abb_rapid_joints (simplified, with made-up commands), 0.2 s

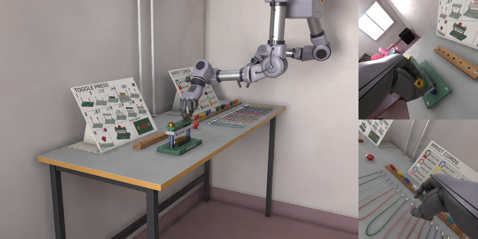R joints -23 22 119 31 -58 -5, 352 -299 182, -4 13 -99, 96 26 0, 13, tips 15 27 125, 22 67 126, 5 43 74, -11 40 66, -27 38 59. L joints -6 -1 90 -38 -82 88, 366 366 130, -1 -1 -100, -12 -99 1, 20, tips 15 -29 124, 22 -64 125, 5 -63 124, -12 -41 59, -27 -38 54. Torso joints 674. Base. Camera -411 1809 496, 48 -85 -23, -87 -49 0
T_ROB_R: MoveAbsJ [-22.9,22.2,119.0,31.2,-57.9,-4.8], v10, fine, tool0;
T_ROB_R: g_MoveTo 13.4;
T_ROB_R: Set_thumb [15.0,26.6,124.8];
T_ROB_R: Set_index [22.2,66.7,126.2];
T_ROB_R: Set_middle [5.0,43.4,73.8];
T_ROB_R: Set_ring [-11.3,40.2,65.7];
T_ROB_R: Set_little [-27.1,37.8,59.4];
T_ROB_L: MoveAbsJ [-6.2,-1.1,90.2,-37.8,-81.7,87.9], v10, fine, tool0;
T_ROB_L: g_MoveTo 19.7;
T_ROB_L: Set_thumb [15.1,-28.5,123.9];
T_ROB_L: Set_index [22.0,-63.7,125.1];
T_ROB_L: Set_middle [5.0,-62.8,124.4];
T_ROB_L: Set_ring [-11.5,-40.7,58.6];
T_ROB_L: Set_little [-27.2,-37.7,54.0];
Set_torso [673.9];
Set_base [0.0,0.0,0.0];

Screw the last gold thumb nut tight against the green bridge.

T_ROB_R: MoveAbsJ [-22.9,22.0,119.0,31.1,-58.0,-4.8], v10, fine, tool0;
T_ROB_R: Set_thumb [14.9,26.7,124.8];
T_ROB_R: Set_index [22.5,66.7,126.2];
T_ROB_R: Set_middle [5.0,43.4,73.9];
T_ROB_R: Set_ring [-11.5,40.2,65.8];
T_ROB_R: Set_little [-27.3,37.7,58.9];
T_ROB_L: MoveAbsJ [-13.9,2.7,97.7,-30.3,-64.6,64.5], v200, fine, tool0;
T_ROB_L: g_MoveTo 4.8;
T_ROB_L: Set_thumb [16.4,-45.6,118.8];
T_ROB_L: Set_index [21.0,-55.9,122.8];
T_ROB_L: Set_middle [5.0,-56.7,122.2];
T_ROB_L: Set_ring [-11.5,-41.5,57.1];
T_ROB_L: Set_little [-27.1,-38.6,52.9];
Set_base [0.0,0.1,0.0];
